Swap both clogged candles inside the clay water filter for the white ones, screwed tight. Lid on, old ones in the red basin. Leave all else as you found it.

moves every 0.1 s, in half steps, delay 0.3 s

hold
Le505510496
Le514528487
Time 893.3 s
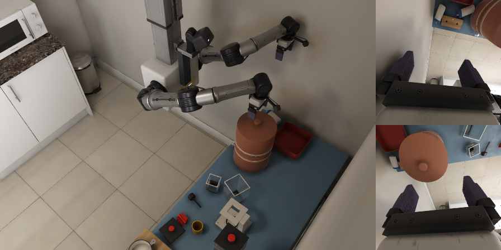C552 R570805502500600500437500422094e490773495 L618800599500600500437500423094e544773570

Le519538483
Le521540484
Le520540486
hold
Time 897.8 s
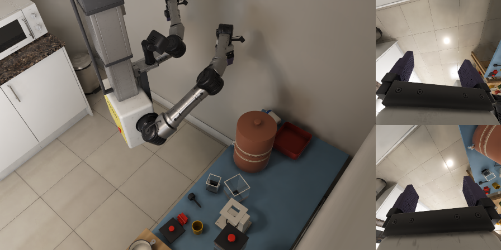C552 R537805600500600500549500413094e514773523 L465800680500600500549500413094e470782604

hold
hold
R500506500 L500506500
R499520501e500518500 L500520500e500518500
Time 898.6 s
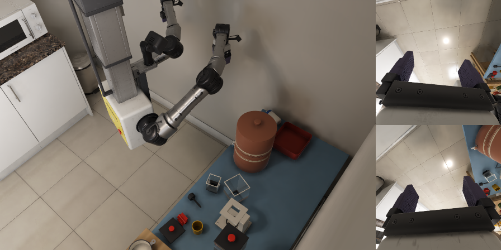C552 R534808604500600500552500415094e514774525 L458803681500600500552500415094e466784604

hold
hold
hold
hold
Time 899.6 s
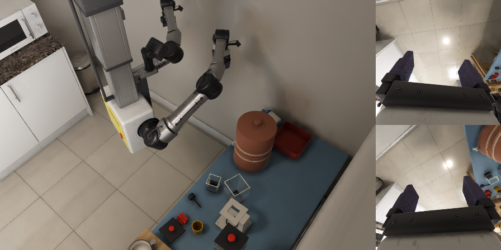C552 R533815603500600500552500415094e513783526 L458810681500600500552500415094e466793605

L481496515507496507500e503510511
L476494518508496509500e505516514
L471492522510496510500e504516516
L468490525512496513500e502516517
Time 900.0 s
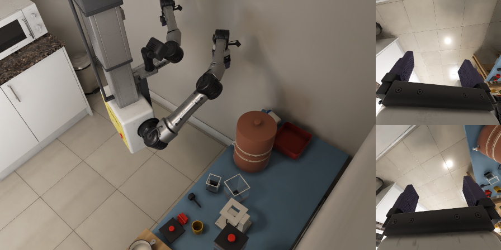C552 R533815603500600500552500415094e513783525 L456810682497600503553504415094e466793606

L464488526515494516500e504520518
L460482525515494519500e505524523
L456480526517494520500e505526526
L453476526516492523500e504526524
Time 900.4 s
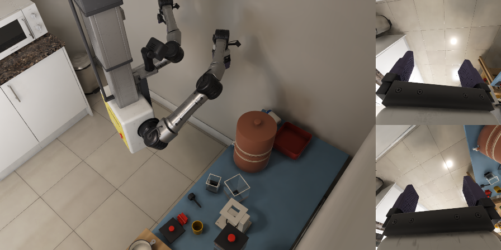C552 R533815603500600500552500415094e513783525 L450808687489599510555515418094e466797609

L451472524518492527500e504530527
L451466522521492530500e504534527
L451460519521492533500e502538528
L454454513520492536500e502540531
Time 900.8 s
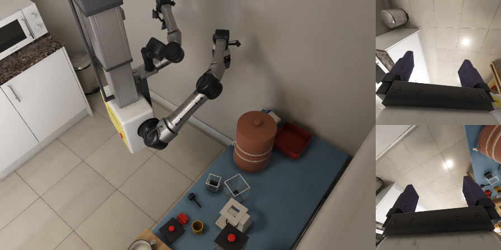C552 R533815603500600500552500415094e513783525 L440803693473594521556533424094e467802614

L457448508520492539500e502544528
L463442502520492544500e501548530
L472438497520492547500e498552535
L482434490520490550500e496552534
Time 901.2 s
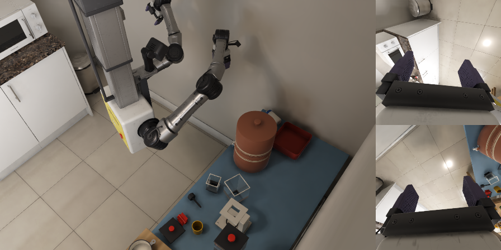C552 R533815603500600500552500415094e513783526 L430795697450580532549557434094e468810621

L493432481520490553500e497554528
L508428473519490557500e494560528
L525428465519490560500e489566532
L541432458517488561500e487566532
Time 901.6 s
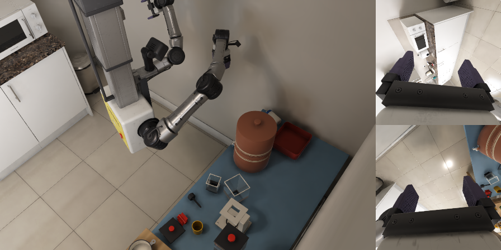C552 R533815603500600500552500415094e513783525 L423781696424553539528580447094e468820628

L553438452510486562500e482560534
L562446446500480564500e475556540
L568458443490474562500e468554545
L572472442482466559500e461546551
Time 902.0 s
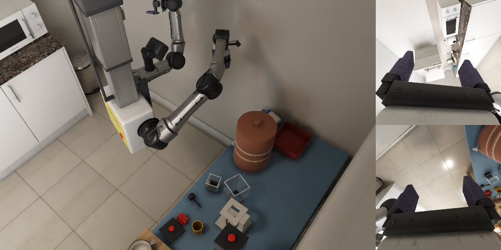C552 R533815603500600500552500415094e513783525 L428765688407509536493591460094e466834634

L580486442479458556500e456544550
L589506443479450553500e454542550
L595522434489442549500e448536553
L591538413516432546500e439534555
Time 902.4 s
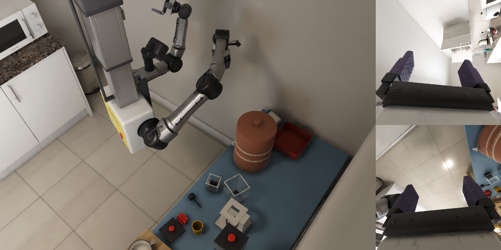C552 R533815603500600500552500415094e513783525 L443756676408467520461577450094e459845644

L577552396547432538500e435522557
L566566395566442534500e437514552
L560574407573452533500e442506544
L560582418574456534500e445502538
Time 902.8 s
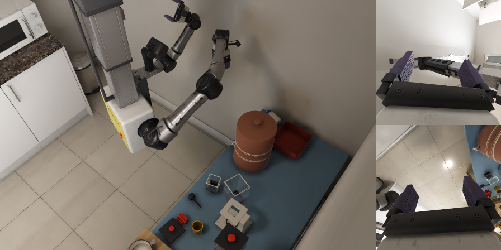C552 R533815603500600500552500415094e513783525 L463760660425435485462560429094e448853654

L559586435569458534500e455498532
L560586450564458533500e460494527
L560580465562456530500e467488523
L560574479559456527500e470482521
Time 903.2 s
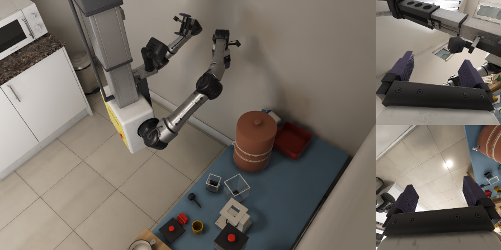C552 R533815603500600500552500415094e513783525 L478776640458443429467582453094e436856664

L558572486557456525500e474476519
L556576483562458527500e474468519
L543574467566468528500e480446519
L525564454564480527500e483434517
